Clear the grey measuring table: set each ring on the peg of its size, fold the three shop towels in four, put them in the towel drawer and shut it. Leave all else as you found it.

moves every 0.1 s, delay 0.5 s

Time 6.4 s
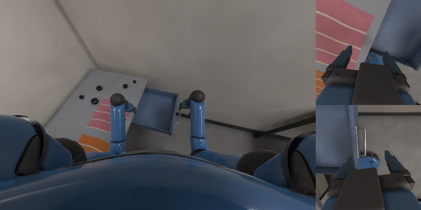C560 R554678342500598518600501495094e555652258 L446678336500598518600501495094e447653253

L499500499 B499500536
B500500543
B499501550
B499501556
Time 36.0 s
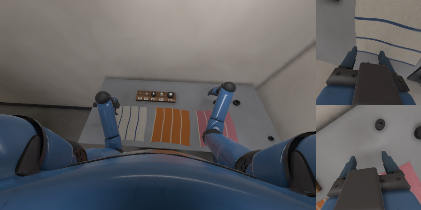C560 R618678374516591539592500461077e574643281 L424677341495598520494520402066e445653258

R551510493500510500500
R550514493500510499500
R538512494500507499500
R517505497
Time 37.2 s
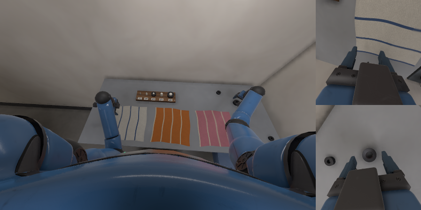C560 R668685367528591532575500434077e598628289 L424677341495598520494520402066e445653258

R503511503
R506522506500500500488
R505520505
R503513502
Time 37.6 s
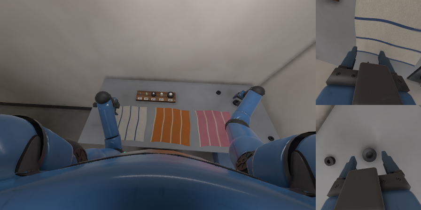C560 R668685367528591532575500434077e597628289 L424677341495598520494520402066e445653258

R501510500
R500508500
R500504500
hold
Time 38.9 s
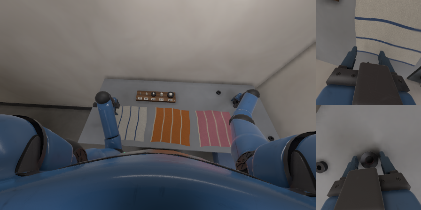C560 R670695369528591532575500434065e601623293 L424677341495598520494520402066e445653258

R500500500500500500490
hold
hold
hold
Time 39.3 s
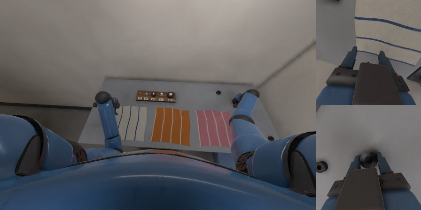C560 R670695369528591532575500434051e601623293 L424677341495598520494520402066e445653258

hold
R496477500
R489457501
R472461504500496500500
R455478505500491500500
R447490506500489500500
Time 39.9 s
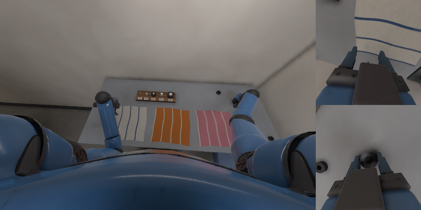C560 R670695369528591532575500434051e601622293 L424677341495598520494520402066e445653258

R445496507500489500500
R444498507501489500500
R444499507501490500500
R444499506500490500500
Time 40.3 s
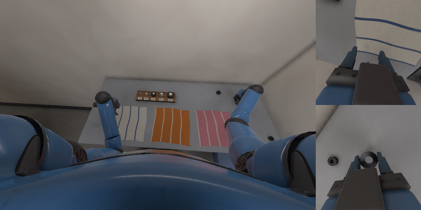C560 R664683369527591532576500436051e595628290 L423677340495598520494520402066e444653258

R444498506500489500500
R444498507500489501500
R444499507500489501500
R445499506500490500500
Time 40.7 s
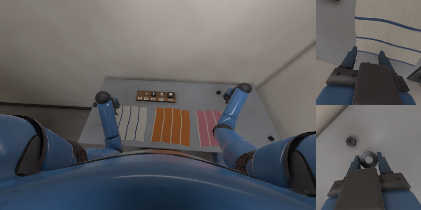C560 R640680372522590537586500449051e583638285 L424677340495598520494520402066e445653258

R445499506500490500500
R444499506500489500500
R444499506500489500500
R445499506500490501500
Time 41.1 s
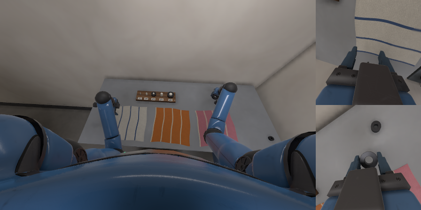C560 R616680375516591539593500463051e573643281 L424677341495598520494520402066e445653258

R445498506500490501500
R445499506500490500500
R445499506500490500500
R445498506500489501500
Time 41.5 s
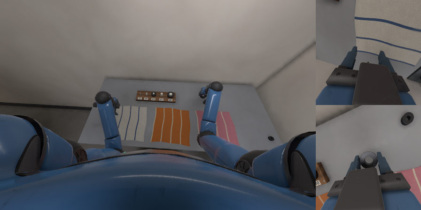C560 R591680378510591541598499478051e565645278 L424677340495598520494520402066e445653258

R444498505500489501500
R445499505500490500500
R445499506501490500500
R445498506501490501500
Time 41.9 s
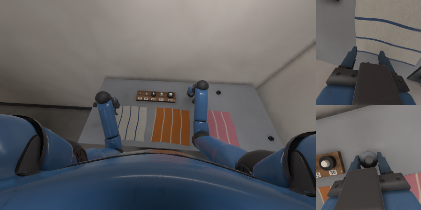C560 R567680380503591542600499494051e558646278 L424677340495598520494520402066e445653258

R448498505500490501500
R456498504500491500500
R463499503500493500500
R467499503500494500500
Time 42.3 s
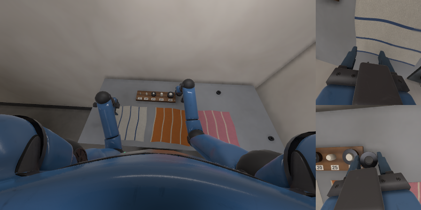C560 R542680383496591542600500510051e551645281 L424677340495598520494520402066e445653258

R470499502500494500500
R482498501
R494498500
hold
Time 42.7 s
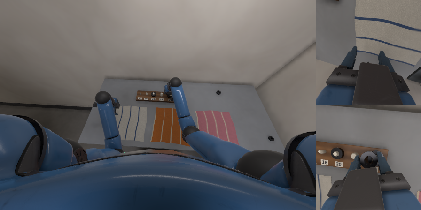C560 R520680385490591541597500524051e545642285 L424677340495598520494520402066e445653258

hold
hold
hold
hold
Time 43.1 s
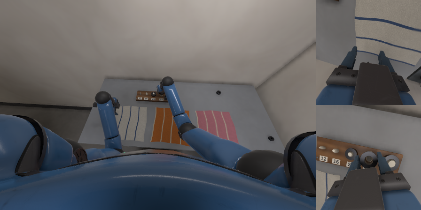C560 R508680386487591540595499531051e540640288 L424677340495598520494520402066e445653258

R501503500
R502506500
R502508499
R501508499
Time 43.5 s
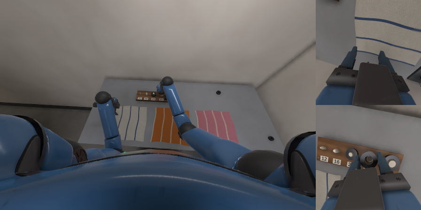C560 R507680386487591540595500531051e540640288 L424677340495598520494520402066e445653258

R500509499
R500509499
R500509499
R500509500
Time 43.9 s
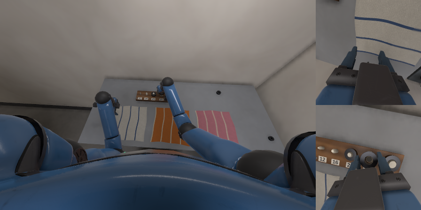C560 R508682387487591540595500531051e540640288 L424677340495598520494520402066e445653258

R500509500
R500508500
R500504500
hold
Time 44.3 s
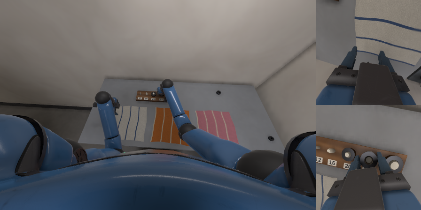C560 R508686386487591540595500531051e540640287 L424677341495598520494520402066e445653258

hold
R500501500500500500510
R500501500500500500508
hold
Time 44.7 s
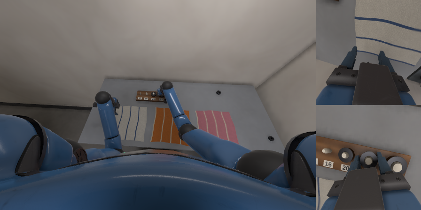C560 R508690386487591540595500531051e540641287 L424677341495598520494520402066e445653258

hold
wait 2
R502488500
R505467500
R517462501500502500505
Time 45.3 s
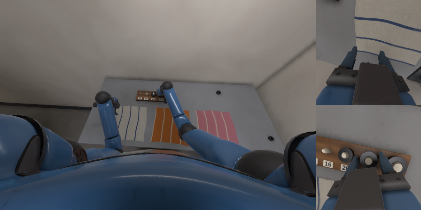C560 R508691386487591540595500531061e540640287 L424677341495598520494520402066e445653258

R535476502501506500500
R548490503501509500500
R553497503501510500500
R554500503501510500500
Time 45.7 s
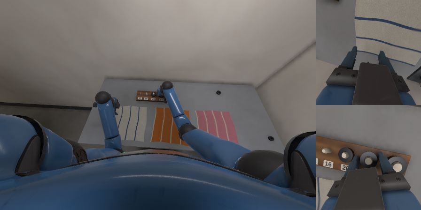C560 R508689386487591540595500531059e541640287 L424677340495598520494520402066e445653258

R553501503501510500500
R553500504501510500500
R553501503501510499500
R553501502501510499500
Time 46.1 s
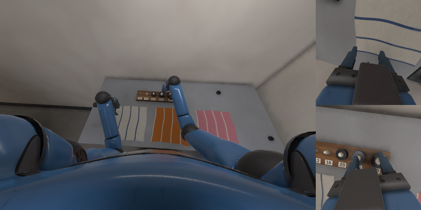C560 R522677387490590542597500524059e545641286 L424677341495598520494520402066e445653258

R553501502501510500500
R554500503501509500500
R554500503501509499500
R553500503501510499500
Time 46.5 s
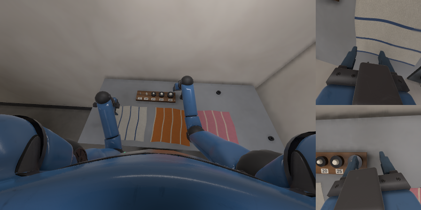C560 R545677389496589544600500509064e552643285 L424677341495598520494520402066e445653258

R553500503501510499500
R553500502501510500500
R553500502501510500500
R553501502501510499500
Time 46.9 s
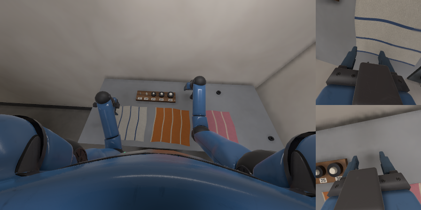C560 R569678390503589546600500494064e559643285 L424677341495598520494520402066e445653258

R553501502501510499500
R552503502501509500500
R552505503502509500500
R552509502502510499500
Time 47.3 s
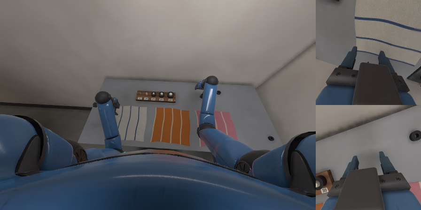C560 R593678391510588546598500479064e567640288 L424677341495598520494520402066e445653258

R551513502501509499500
R538512501501507500500
R517505500
hold
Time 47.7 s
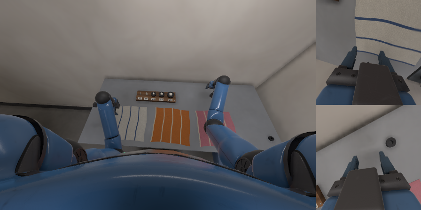C560 R616679393517588545594500465064e576636293 L424677341495598520494520402066e445653258

hold
hold
hold
hold
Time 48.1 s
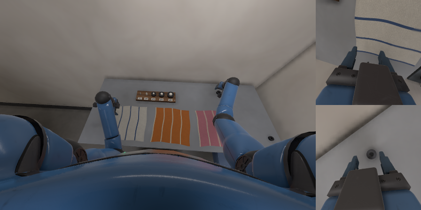C560 R637684393523587544588501453064e585628298 L424677340495598520494520402066e445653258

hold
hold
hold
R503511504
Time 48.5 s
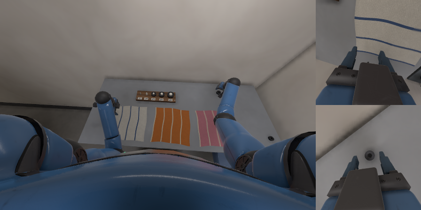C560 R638684394523586545588501453064e586628298 L424677341495598520494520402066e445653258

R505522508500500500488
R504520507
R502513503
R500509500
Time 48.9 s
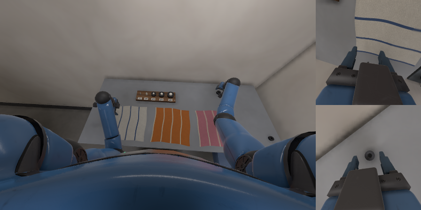C560 R638684394523586545588501453064e585628298 L424677341495598520494520402066e445653258

R500507499
R500504500
hold
hold
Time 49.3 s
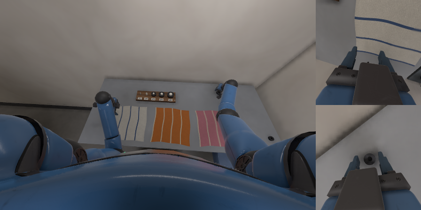C560 R639692396523587544588501453052e587624301 L424677340495598520494520402066e445653258

R500500500500500500460
R500500499500500500460
R500499499500500499460
R500499500500500500460
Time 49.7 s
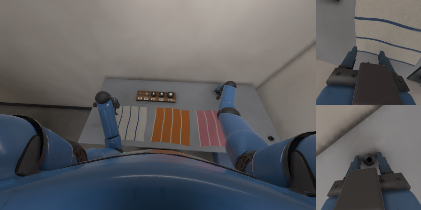C560 R639695396523586545588501453052e588622303 L424677341495598520494520402066e445653258

R500500500500500500463
hold
hold
hold
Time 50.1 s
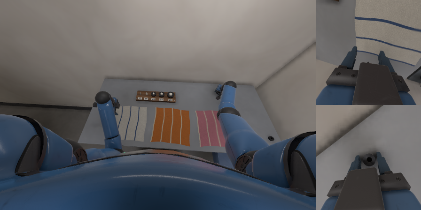C560 R639695396523586544588500453041e588622303 L424677340495598520494520402066e445653258

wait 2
R496478500
R489459500499499500500
R473463499500496500500
R457478499500492500500
R445490498500490500500
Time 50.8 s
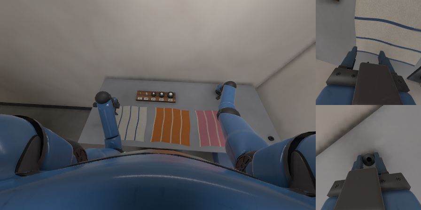C560 R639695396524586545588500453037e588622303 L424677341495598520494520402066e445653258

R438497499500489500500
R435500498500488500500
R435499498500488501500
R435499497500488501500
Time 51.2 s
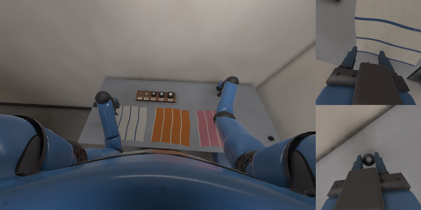C560 R633683396522587545589500455037e583628298 L423677340495598520494520402066e445653258

R434499497500488500500
R434500498500489500500
R435500498500489500500
R435500497500488501500
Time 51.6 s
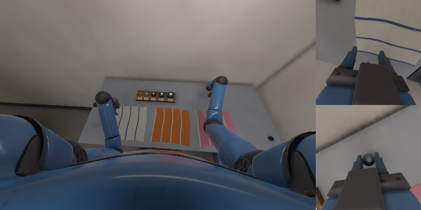C560 R608681395515587548596499470037e572637292 L424677340495598520494520402066e445653258

R435499497500488501500
R435499497500489500500
R435499497500489500500
R435500496500488501500
